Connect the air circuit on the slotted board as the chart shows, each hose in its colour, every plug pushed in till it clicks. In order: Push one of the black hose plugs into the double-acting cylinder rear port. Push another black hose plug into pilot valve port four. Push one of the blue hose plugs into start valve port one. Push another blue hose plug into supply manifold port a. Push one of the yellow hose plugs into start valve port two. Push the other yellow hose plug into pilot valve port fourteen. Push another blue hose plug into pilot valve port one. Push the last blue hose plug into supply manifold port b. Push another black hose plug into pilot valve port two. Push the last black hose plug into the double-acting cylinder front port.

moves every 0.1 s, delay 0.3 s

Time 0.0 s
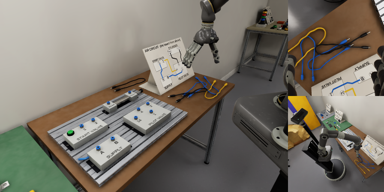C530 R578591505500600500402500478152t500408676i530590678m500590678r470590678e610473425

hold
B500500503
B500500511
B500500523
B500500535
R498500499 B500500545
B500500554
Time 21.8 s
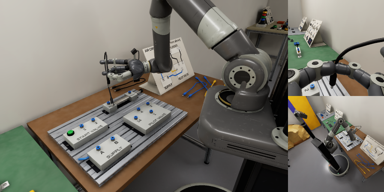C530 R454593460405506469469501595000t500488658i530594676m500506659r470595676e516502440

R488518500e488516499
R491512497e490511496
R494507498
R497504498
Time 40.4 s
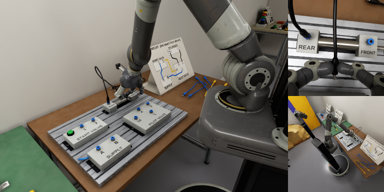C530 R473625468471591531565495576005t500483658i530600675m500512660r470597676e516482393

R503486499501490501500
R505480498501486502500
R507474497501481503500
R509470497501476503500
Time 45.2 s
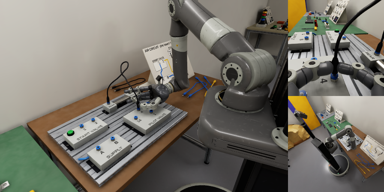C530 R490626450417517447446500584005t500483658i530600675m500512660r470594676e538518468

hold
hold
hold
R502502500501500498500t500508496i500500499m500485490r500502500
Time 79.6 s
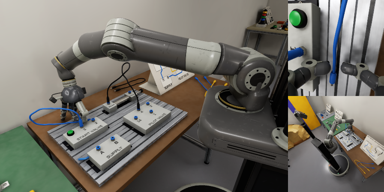C530 R422639432516595473428530563014t500479658i530621660m500517660r470624658e482535393

Rt500505500m500495500
Rt500505499m500495499
Rt500505499m500495500
Rt500505499m500495500
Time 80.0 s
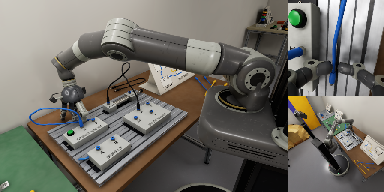C530 R421639432515595474428529563004t500483659i530621660m500511660r470622659e482535393

Rt500505499m500494499
Rt500501499m500498499
Rt500507495i500501499m500489493r500501499
R500500500t500512492i500498502m500481487r500497503
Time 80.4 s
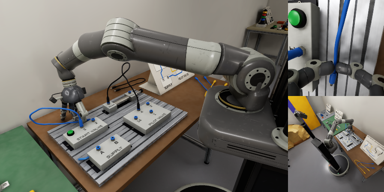C530 R421639432515595474428529563000t500486659i530621660m500509661r470622659e482535393

R500498500t500516489i500494505m500476482r500493506
R500495501i500492506m500476484r500491507
R500490501i500492506r500490507
R500483502i500493505r500492506
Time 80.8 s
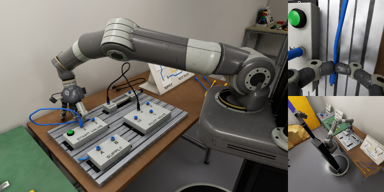C530 R421639432515595474428529564000t500486659i530619662m500507660r470621660e482535393

R499477502t500516489i500493505m500476483r500492505
R499475501i500494504r500492505
R500478500r500496503e503491496
R500484499i500499500r500496502
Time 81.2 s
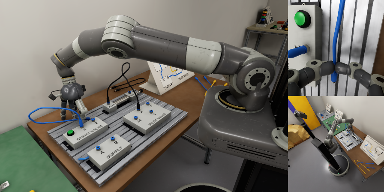C530 R421633433516595474429529563000t500486659i530611668m500507661r470611668e483531393

R500490500i500499500
R500495501i500498501r500501499
Ri500495503
Ri500494503
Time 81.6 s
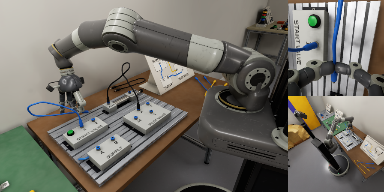C530 R421625432516595474429529563000t500486659i530606671m500507661r470604673e484528392

Ri500496502
hold
R500499500i500497501
R502495498499500502500
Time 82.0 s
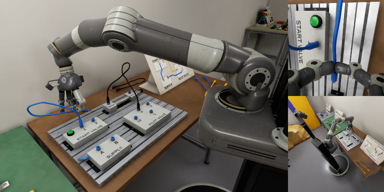C530 R421624433516595473429530563000t500486659i530601674m500507661r470602674e484528393

R504489496497501504500
R508479493494502508500i500497501
R511472488491504512500
R516466482488505515500
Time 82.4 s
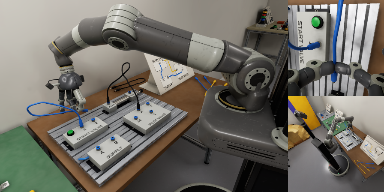C530 R422621431511595470428528563000t500486659i530597675m500507661r470602674e485524392

R521464477486505518500e530448495
R524468473485506520500
R527474469484507520500
R529480465484506521500
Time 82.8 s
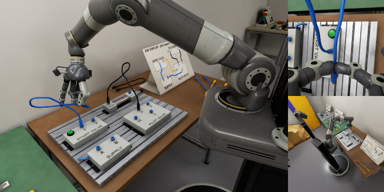C530 R428607424489589455426523564000t500486659i530595676m500507661r470602674e496503389

R530486463484506522500e531470509
R530493463483506522500e521482513
R529498463483506522500e510492519
R526501466484506522500e499503523
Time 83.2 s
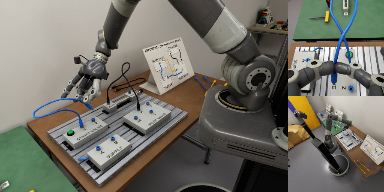C530 R440598409457567440427513567000t500486659i530595676m500508661r470602674e512485391

R523504470485506522500
R518508474486505520500
R511511478488505517500
R504514482490504513500
